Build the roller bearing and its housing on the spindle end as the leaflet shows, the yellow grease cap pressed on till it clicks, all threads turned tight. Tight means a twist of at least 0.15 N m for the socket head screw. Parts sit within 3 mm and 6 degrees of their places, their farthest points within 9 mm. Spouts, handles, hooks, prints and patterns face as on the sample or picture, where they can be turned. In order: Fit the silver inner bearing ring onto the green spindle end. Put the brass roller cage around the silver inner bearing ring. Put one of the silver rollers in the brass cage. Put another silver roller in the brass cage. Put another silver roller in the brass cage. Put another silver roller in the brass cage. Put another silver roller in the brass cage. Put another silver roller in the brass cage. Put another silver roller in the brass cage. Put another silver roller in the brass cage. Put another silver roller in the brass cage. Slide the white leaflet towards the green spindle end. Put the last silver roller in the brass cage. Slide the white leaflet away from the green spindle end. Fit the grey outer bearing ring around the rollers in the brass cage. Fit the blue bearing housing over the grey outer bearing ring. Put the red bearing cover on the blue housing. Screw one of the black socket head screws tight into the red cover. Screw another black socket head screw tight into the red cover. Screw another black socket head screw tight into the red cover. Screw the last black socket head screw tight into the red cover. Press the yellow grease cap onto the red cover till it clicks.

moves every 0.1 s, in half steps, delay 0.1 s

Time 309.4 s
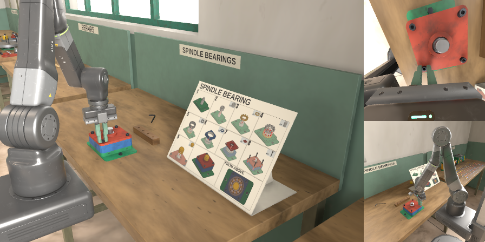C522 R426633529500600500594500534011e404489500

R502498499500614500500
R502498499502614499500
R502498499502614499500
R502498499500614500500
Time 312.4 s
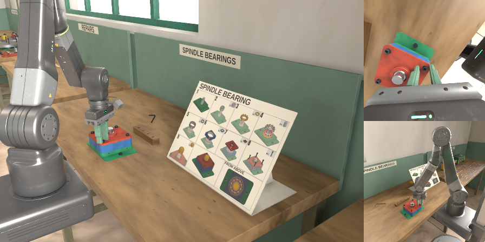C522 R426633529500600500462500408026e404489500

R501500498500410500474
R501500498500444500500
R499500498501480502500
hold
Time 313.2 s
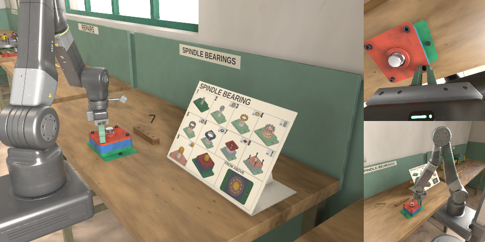C522 R426633529499600500532500405011e404489500

R502498499499548498500
R502498499499596498500
R500498500500612500500
R500500500502616499500
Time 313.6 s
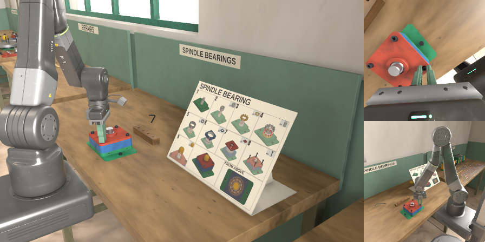C522 R426633529500600500487499401011e404489500

R500500500501616498500
R500498500500614500500
R501498498500614500500
R501500498500606500515
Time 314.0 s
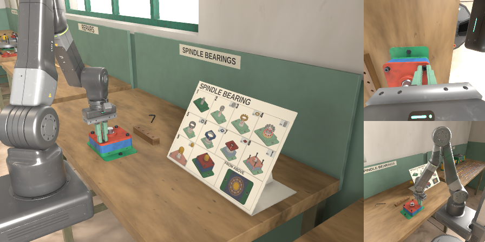C522 R425633529500600500421500438011e404489500

R499500498500568500500
hold
hold
hold
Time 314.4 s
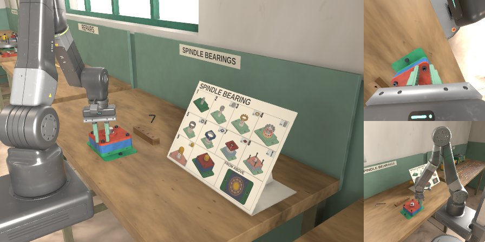C522 R426633529500600500401500484026e404489500

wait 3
R502472499
R502444499
R499434498
R499442496
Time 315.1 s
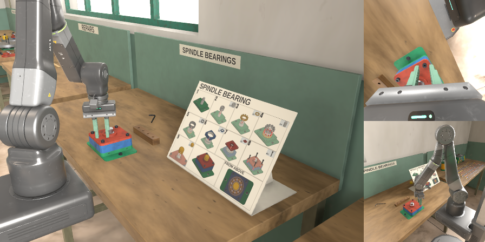C522 R426627529500600500401500484026e403486493

R499464498
hold
hold
hold
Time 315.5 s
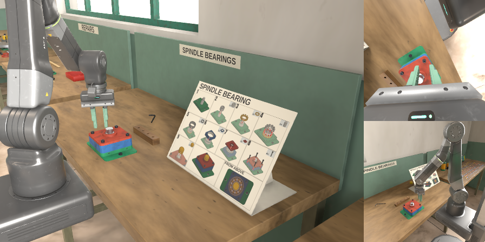C522 R426618529500600500401500484026e401483483

hold
B499507500
B497520500
B494534500
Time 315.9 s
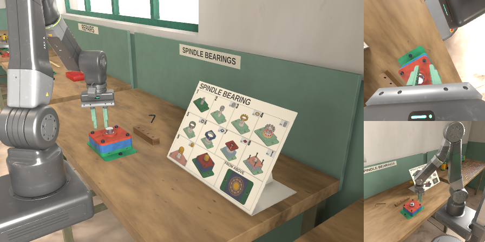C522 R425618529500600500401500484026e400483484

B492545500
B491553500
B491557499
B490558499
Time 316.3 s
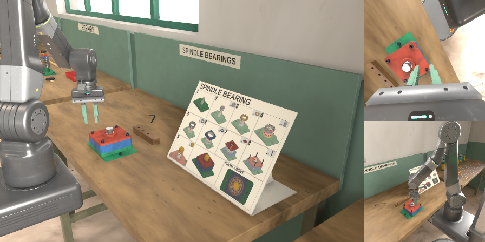C522 R412619543500600500401500484026e387483498

B491555500
B492548500
B494538500
B495526500
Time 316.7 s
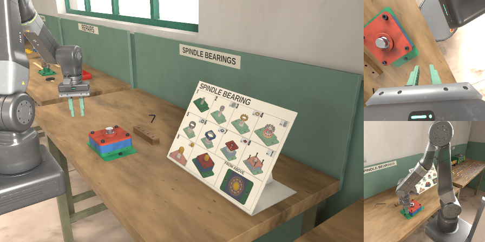C522 R394619561500600500401500484026e370483516

B498512500
hold
hold
hold
